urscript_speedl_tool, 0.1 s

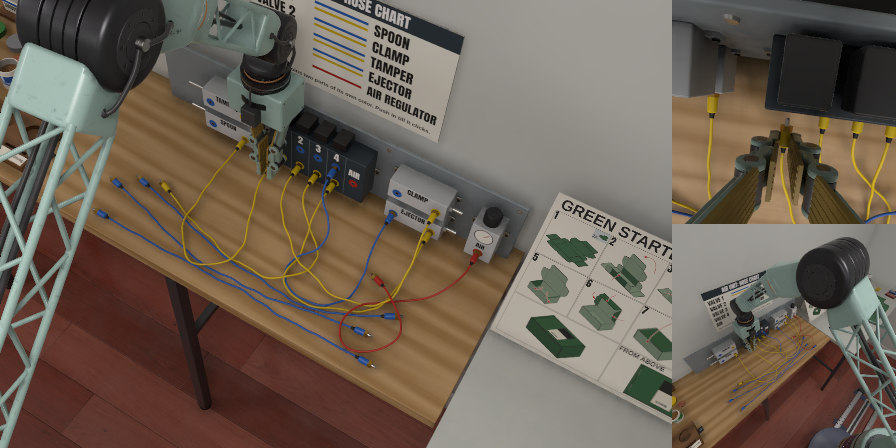R -75 1178 968, 0 100 -2, 86 -1 -51, 11. Base. Camera 2098, 4 82 57, 100 -5 0

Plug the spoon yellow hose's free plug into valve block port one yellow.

speedl(in_tool([0.007, 0.000, 0.003, 0.00, 0.00, 0.00]), a=5)
rq_move(255)
set_base([0.000, 0.000, 0.00])
